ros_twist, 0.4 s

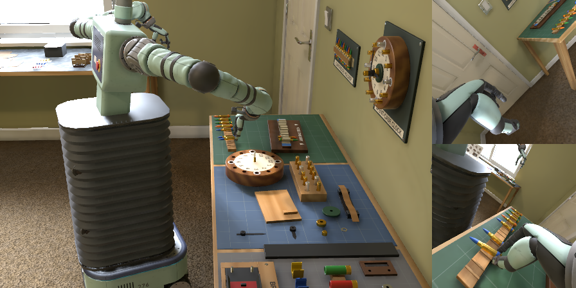R 368 -317 38, -25 5 -97, 21 98 0, 3, tips 13 25 105, 14 45 106, 6 37 58. L 300 419 203, 0 1 -100, -94 34 0, 26, tips 13 -12 104, 13 -66 105, 5 -36 62. Base. Camera -285 -1783 753, 33 84 -42, 93 -37 -1

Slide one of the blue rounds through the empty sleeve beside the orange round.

right_twist: {linear: {x: 0.027, y: -0.001, z: 0.042}, angular: {x: 0.01, y: -0.01, z: 1.31}}
right_gripper: {position: 0.000}
right_thumb: {thumb_x: 0.000, thumb_y: 0.000, thumb_z: 0.000}
right_index: {index_x: 0.000, index_y: 0.000, index_z: 0.000}
right_middle: {middle_x: 0.000, middle_y: 0.000, middle_z: 0.000}
left_twist: {linear: {x: 0.000, y: 0.000, z: 0.000}, angular: {x: 0.00, y: 0.00, z: 0.00}}
left_gripper: {position: 0.027}
left_thumb: {thumb_x: 0.000, thumb_y: 0.000, thumb_z: 0.000}
left_index: {index_x: 0.000, index_y: 0.000, index_z: 0.000}
left_middle: {middle_x: 0.000, middle_y: 0.000, middle_z: 0.000}
cmd_vel: {linear: {x: 0.000, y: 0.000}, angular: {z: 0.000}}
